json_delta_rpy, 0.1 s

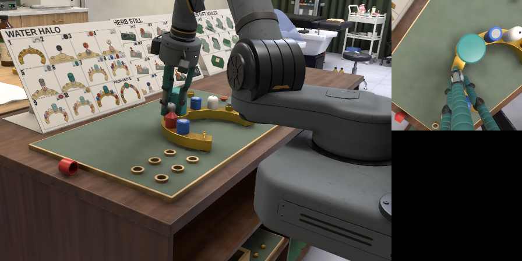R 582 -188 86, 21 -6 -97, -6 -100 5, 31. Base. Camera -75 668 426, 52 -78 -35, -82 -57 4

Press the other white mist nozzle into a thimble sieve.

{"arm": {"position": {"x": 1.1, "y": -0.6, "z": 0.1}, "grip": 0.20}}
